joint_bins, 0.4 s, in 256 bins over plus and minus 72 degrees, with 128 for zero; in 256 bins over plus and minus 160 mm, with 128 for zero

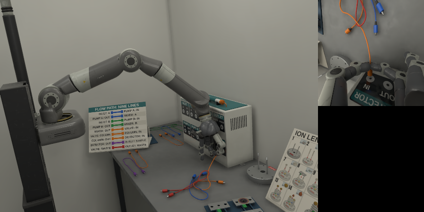R joints 16 65 1 68 -42 48 -101, 737 -276 74, 7 -33 -94, -5 94 -34, 0, tips 0 -13 158, 30 98 175, 0 8 160, -30 97 175. Torso joints 960. Base. Camera 2 -1414 689, 36 90 -25, 91 -40 -11

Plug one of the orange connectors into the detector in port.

128 126 128 133 128 120 131 0 128 128 128 128 128 128 128 127 127 128 128 128 128 128 128 128
